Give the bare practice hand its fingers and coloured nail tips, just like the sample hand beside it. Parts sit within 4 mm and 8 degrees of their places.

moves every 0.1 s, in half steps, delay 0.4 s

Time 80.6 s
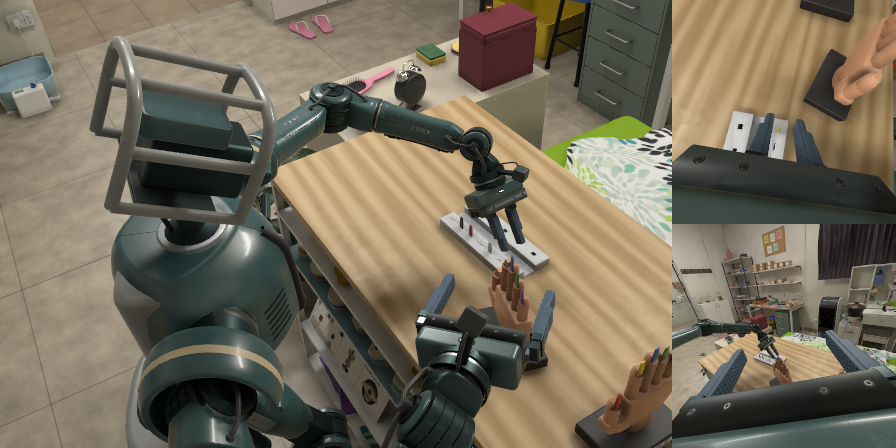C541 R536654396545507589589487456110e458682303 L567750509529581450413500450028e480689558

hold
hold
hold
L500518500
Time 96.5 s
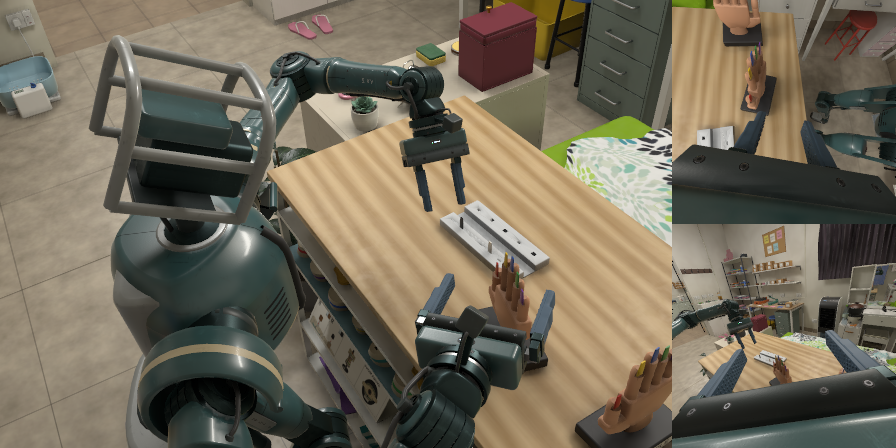C541 R535654396545507589589487456110e458681303 L530702493513582444402501479050e462674567

hold
hold
hold
hold
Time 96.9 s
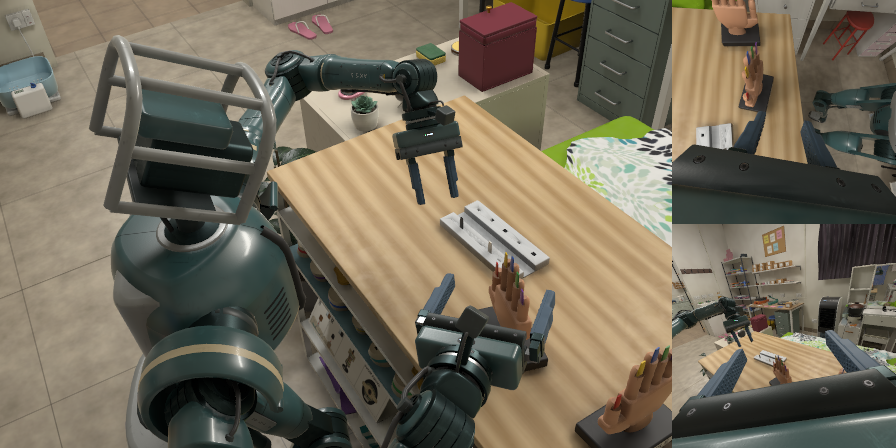C541 R535654396545507589589487456110e458681303 L528701494512582444402501480050e462674567

hold
hold
hold
hold
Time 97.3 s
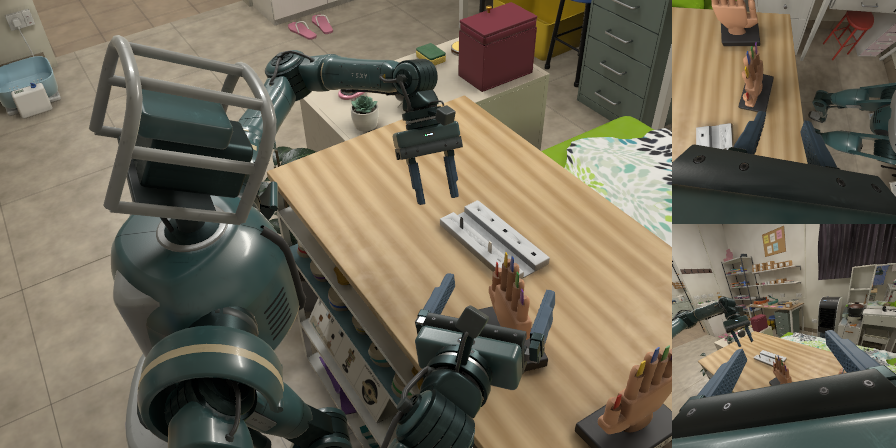C541 R535654396545507589589487456110e458681303 L528701494512582444402501480050e462674567

hold
hold
hold
hold
